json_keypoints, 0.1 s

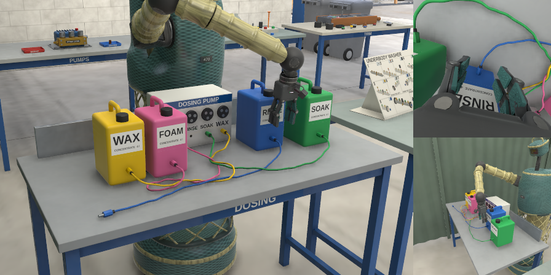R 704 23 143, -13 0 -99, -5 -100 0, 60. Base. Camera 2029 -1114 719, -80 49 -35, 52 85 1
{"arm": {"points": [719.5, 22.5, 261.8, 706.2, 62.8, 142.6, 702.6, -17.4, 143.0]}, "base": [0.0, 0.0, 0.000]}

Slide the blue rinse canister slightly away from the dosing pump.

{"arm": {"points": [718.0, 22.8, 317.8, 706.9, 62.4, 198.3, 702.9, -17.0, 198.8]}, "base": [-0.1, 0.0, 0.000]}
